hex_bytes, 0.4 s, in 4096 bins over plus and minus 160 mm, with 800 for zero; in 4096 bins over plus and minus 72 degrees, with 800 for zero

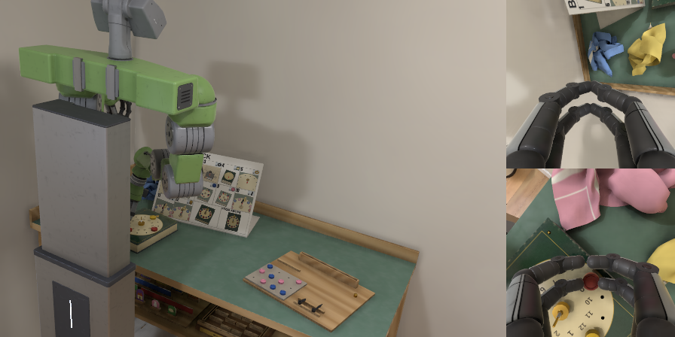R -415 960 1769, -33 94 -8, -23 0 97, 2, tips 18 -14 127, 18 4 125, -18 17 131, -18 -17 130. L -473 627 2008, 24 85 46, -54 51 -67, 0, tips 19 4 146, 18 -5 145, -18 -5 146, -18 4 146. Base. Camera 1816, 4 37 93, 100 -9 0

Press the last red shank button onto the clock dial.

7BE8018A9800800800F8D8007F27FF80080F7FF80080D8008007F18058058017FA800800800FFF800800800800800800800800800800800800800800800
